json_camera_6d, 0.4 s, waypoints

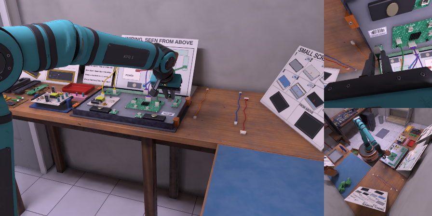R 32 -50 1094, 17 53 83, -95 -13 28, 16. Base. Camera 1347, -1 -90 -44
{"arm": {"position": [0.032, -0.050, 1.094], "rotation": [-0.252, 0.840, -0.481, -0.952, -0.127, 0.277], "gripper": 0.016}, "base": [0.000, 0.000, 0.000]}

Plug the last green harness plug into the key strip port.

{"arm": {"position": [0.054, -0.060, 1.161], "rotation": [-0.256, 0.824, -0.505, -0.952, -0.126, 0.278], "gripper": 0.000}, "base": [0.000, 0.000, 0.000]}
